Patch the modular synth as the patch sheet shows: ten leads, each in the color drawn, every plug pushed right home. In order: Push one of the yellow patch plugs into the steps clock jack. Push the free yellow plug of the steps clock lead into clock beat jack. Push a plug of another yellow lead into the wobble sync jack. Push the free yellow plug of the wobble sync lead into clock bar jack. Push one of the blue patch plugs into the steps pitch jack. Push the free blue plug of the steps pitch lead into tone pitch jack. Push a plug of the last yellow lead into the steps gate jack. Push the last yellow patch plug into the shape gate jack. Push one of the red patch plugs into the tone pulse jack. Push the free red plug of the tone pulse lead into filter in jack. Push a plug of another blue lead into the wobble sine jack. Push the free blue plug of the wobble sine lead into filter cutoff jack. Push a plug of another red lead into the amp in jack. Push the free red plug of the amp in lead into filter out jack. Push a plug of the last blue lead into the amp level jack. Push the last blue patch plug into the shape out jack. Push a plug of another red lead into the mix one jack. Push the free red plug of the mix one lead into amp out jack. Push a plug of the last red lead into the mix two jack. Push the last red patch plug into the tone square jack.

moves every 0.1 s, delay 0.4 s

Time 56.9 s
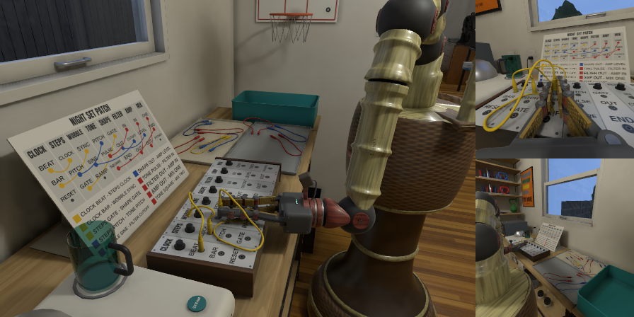C525 R494601400400498503503500600008e586506435

hold
hold
R499499500
R498499500500500501500
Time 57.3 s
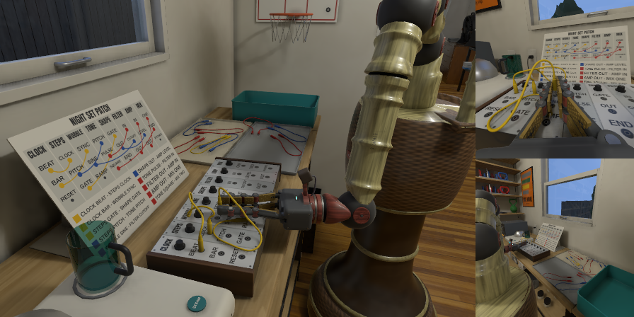C525 R494599400400500503503500600008e586502436

R498501500
R500502501
R501504501
R502506501
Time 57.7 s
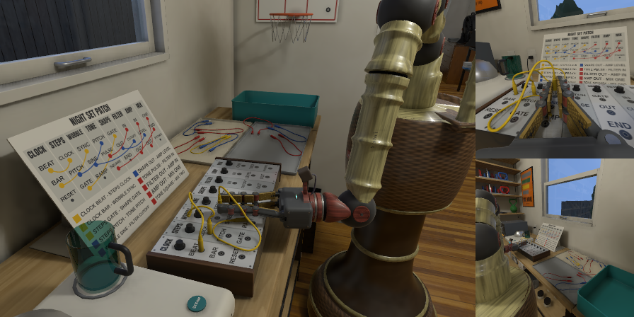C525 R494599401400500503503500600008e586502436

R501507501
R501509501
hold
hold
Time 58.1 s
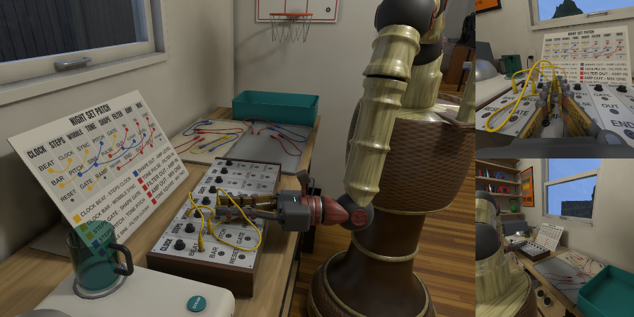C525 R493600400400499503503500600008e586505435

hold
R501509502
R501506502
R501501502
